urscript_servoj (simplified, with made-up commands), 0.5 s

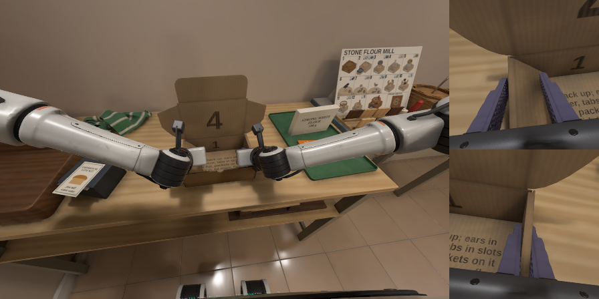R joints 93 33 -119 117 -155 66 -76, 559 -111 22, 76 7 -64, 9 -100 0, 9. L joints 104 24 -123 121 -144 78 -59, 532 106 59, 77 6 -63, 10 -100 2, 50. Torso joints 289. Base. Head -3 46. Camera 150 -5 459, 69 -3 -72, -5 -100 0
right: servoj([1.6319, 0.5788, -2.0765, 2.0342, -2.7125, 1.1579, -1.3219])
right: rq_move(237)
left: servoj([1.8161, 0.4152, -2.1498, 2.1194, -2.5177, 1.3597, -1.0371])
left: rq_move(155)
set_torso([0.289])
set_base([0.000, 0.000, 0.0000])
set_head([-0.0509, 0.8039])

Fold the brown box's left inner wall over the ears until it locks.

right: servoj([1.6266, 0.5840, -2.0808, 2.0386, -2.7382, 1.1582, -1.3148])
right: rq_move(255)
left: servoj([1.7627, 0.4100, -2.2092, 2.0975, -2.6282, 1.3739, -0.9987])
left: rq_move(156)
set_base([0.000, 0.000, -0.0001])
